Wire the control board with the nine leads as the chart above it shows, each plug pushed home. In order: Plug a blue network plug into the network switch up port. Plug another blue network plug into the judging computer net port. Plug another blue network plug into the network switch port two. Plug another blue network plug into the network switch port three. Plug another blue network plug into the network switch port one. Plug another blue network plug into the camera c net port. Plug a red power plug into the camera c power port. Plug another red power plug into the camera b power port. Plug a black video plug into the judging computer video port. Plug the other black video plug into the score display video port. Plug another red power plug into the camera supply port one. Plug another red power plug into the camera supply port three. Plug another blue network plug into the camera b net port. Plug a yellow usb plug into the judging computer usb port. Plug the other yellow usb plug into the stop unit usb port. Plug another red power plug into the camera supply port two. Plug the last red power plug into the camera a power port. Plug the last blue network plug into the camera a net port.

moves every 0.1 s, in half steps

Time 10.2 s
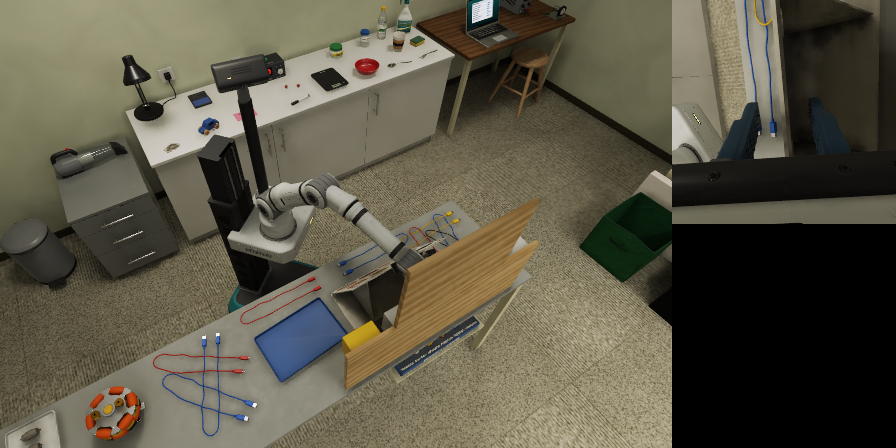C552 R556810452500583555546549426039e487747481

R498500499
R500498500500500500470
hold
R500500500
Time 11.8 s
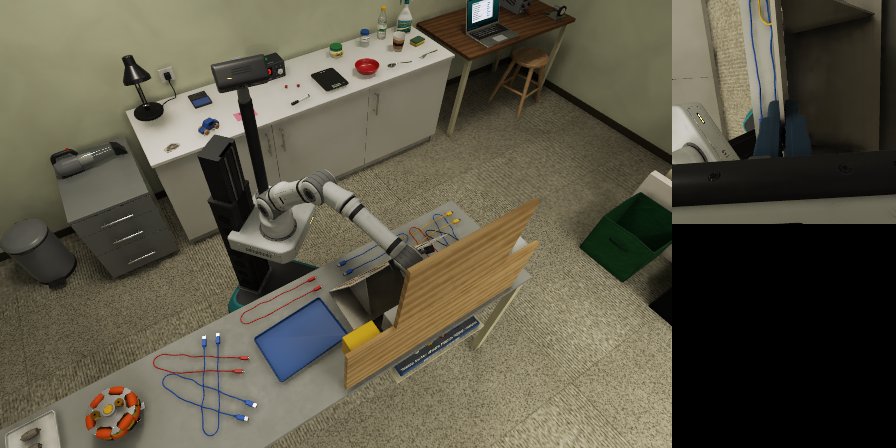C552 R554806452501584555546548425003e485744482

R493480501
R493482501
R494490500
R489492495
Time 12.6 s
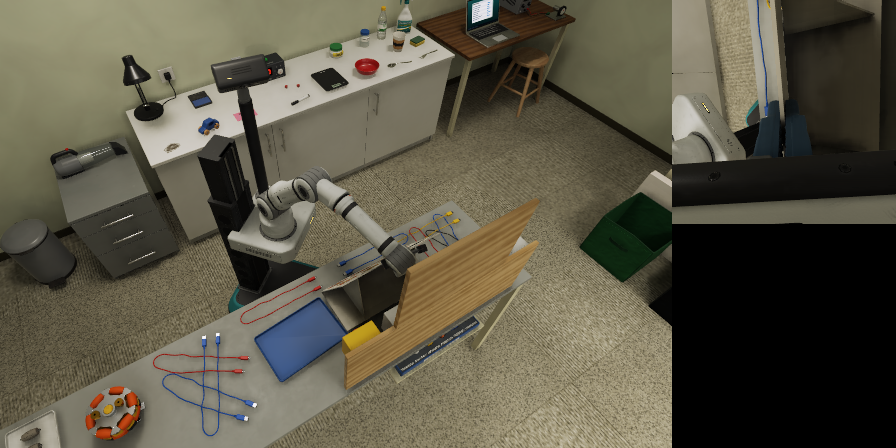C552 R546801450501583555546549426003e481741482

R470494488499498502500
R455492483500496500500
R435490473501496498500
R435490473502496501500
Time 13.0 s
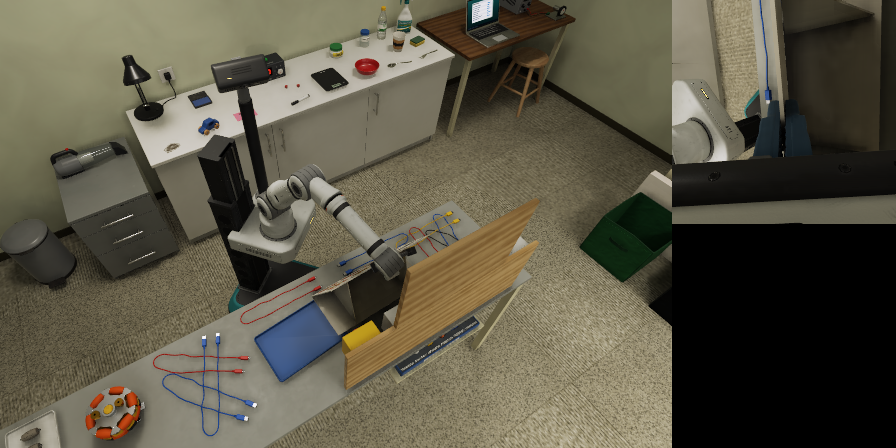C552 R536800445500584555548548427003e476739482

R452492480
R467496486501498503500
R467494486500496500500
R450490479500496500500
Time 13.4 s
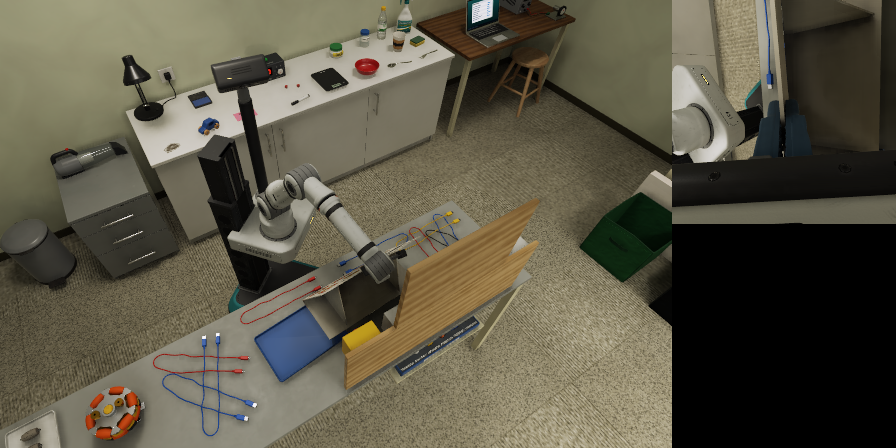C552 R528799442498584555550548428003e472737482

R435490473500496500500
R441492476502496501500
R457494482
R469494487502496501500
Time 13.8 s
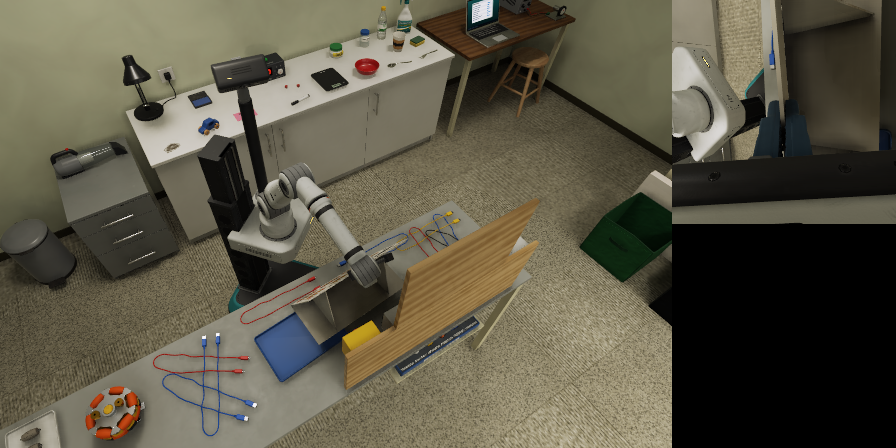C552 R517798438497583555551549429003e467736481

R460494486500494500500
R441494480500488500500
R430494475500482500500
R446496480499484502500
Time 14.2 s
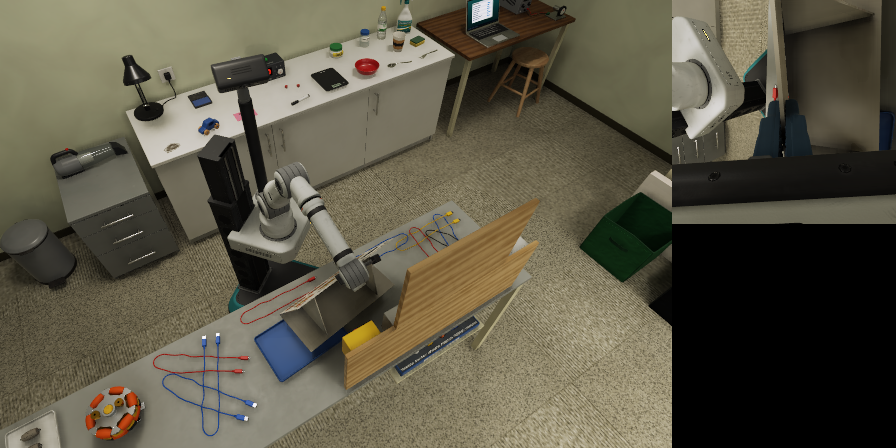C552 R506797433491584554558548435003e464734480

R470498490501490503500
R473498493502488501500
R453498487502482501500
R434498481500474500500
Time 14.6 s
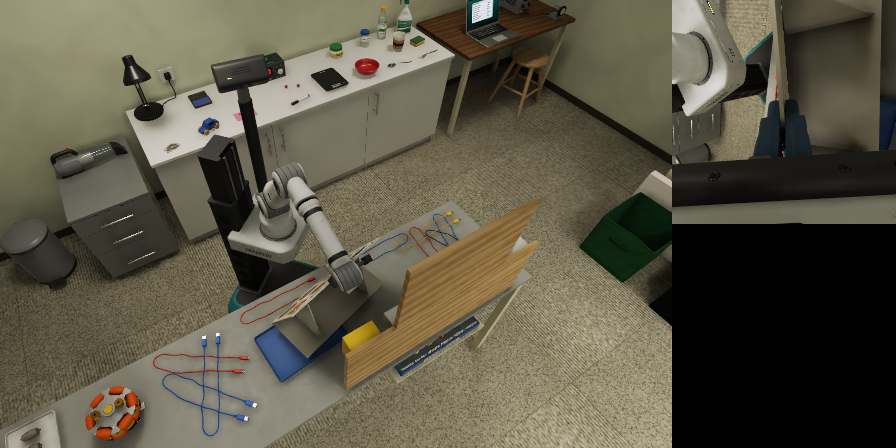C552 R498797431485584553565549441003e462734480

R431498482500472500500
R453498487502482501500
R476496495502492501500
R470498494500488500500
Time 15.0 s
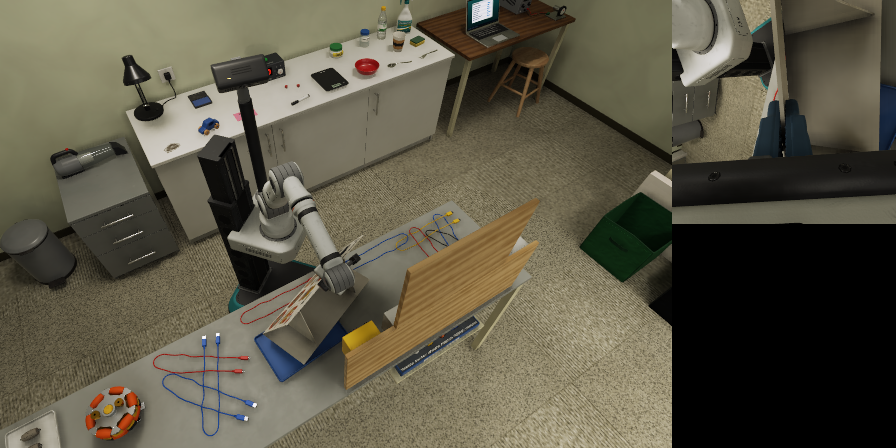C552 R489797429479583551572549450003e459733480

R446498489500478500500
R428498485501474503500
R433498485501476503500
R458498491500484500500
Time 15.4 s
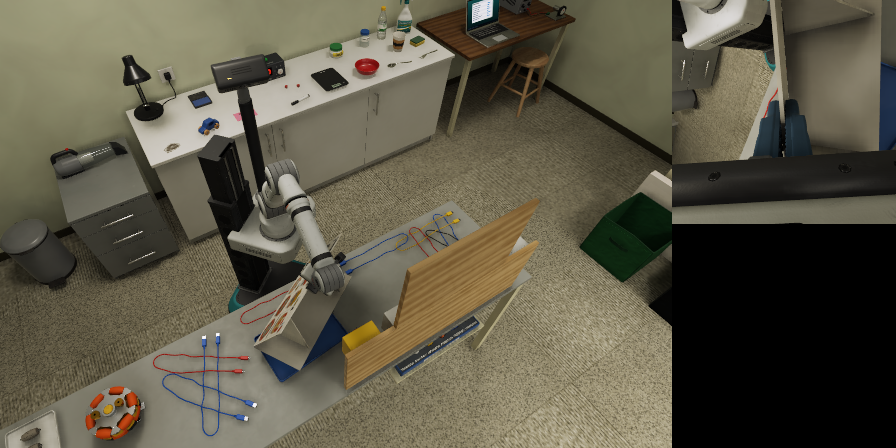C552 R476797426470583546579549463003e456731481

R476498495500492500500
R470498490502486501500
R453498483501476503500
R460498486500480500500
